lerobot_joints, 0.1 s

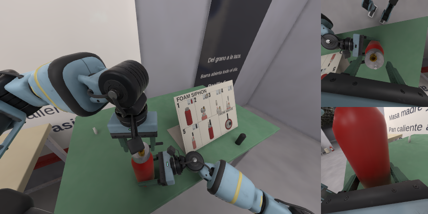R joints 70 21 -72 96 -62 42 -75, 368 129 55, -29 94 -19, 95 30 1, 76. L joints 126 36 -80 125 -75 98 -75, 370 119 228, 0 0 -100, -25 97 0, 69. Torso joints 402. Base. Head 12 37. Camera 200 18 521, 78 17 -60, 21 -98 0
{"right_j1.pos": 70.0, "right_j2.pos": 20.5, "right_j3.pos": -72.2, "right_j4.pos": 95.8, "right_j5.pos": -62.2, "right_j6.pos": 41.7, "right_j7.pos": -74.8, "right_grip.pos": 69, "left_j1.pos": 126.4, "left_j2.pos": 35.9, "left_j3.pos": -80.1, "left_j4.pos": 125.2, "left_j5.pos": -74.9, "left_j6.pos": 98.0, "left_j7.pos": -74.6, "left_grip.pos": 62, "t1.pos": 402.1, "forward.pos": 0.0, "left.pos": 0.0, "turn_left.pos": 0.0, "pan.pos": 12.1, "tilt.pos": 37.1}

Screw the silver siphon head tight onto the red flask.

{"right_j1.pos": 70.2, "right_j2.pos": 20.5, "right_j3.pos": -72.3, "right_j4.pos": 96.0, "right_j5.pos": -62.3, "right_j6.pos": 41.6, "right_j7.pos": -74.5, "right_grip.pos": 58, "left_j1.pos": 128.8, "left_j2.pos": 36.2, "left_j3.pos": -82.4, "left_j4.pos": 125.2, "left_j5.pos": -74.0, "left_j6.pos": 96.1, "left_j7.pos": -45.9, "left_grip.pos": 62, "t1.pos": 401.4, "forward.pos": 0.2, "left.pos": -0.1, "turn_left.pos": 0.0, "pan.pos": 11.9, "tilt.pos": 37.1}
